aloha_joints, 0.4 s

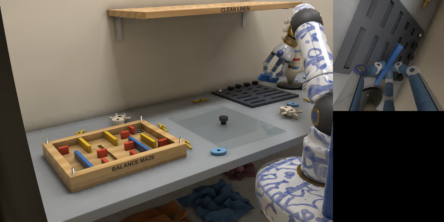R joints 30 46 -28 57 48 83 -55, 575 -327 83, 36 30 -89, 93 -9 35, 5, tips 0 -15 146, 6 5 144, -5 5 145. Torso joints 375. Base. Camera -450 831 433, 81 -50 -32, -54 -84 -3
[0.524, 0.805, -0.485, 1.002, 0.836, 1.448, -0.966, 0.03, 0.000, -0.015, 0.146, 0.006, 0.005, 0.144, -0.005, 0.005, 0.145, 0.375, 0.000, 0.000, 0.000]

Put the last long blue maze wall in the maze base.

[0.292, 0.471, -0.553, 1.524, 0.792, 1.187, -0.969, 0.00, 0.000, 0.002, 0.137, -0.004, -0.007, 0.136, 0.008, -0.011, 0.133, 0.373, 0.000, 0.000, 0.000]
